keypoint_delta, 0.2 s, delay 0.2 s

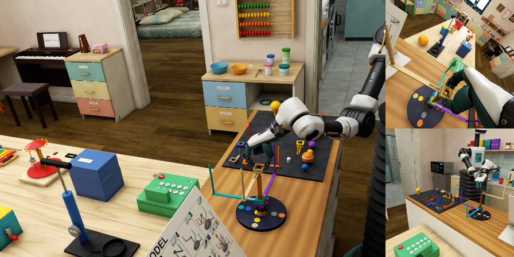R 132 690 994, -5 99 -10, -90 0 44, 26, tips 15 26 124, 24 67 125, 7 67 125, -10 43 56, -22 42 51. Base. Camera 894, -6 46 88, 99 13 0

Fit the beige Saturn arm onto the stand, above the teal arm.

R501532501486500504512500492t503529489i498483494m499486494r500500500l500500500
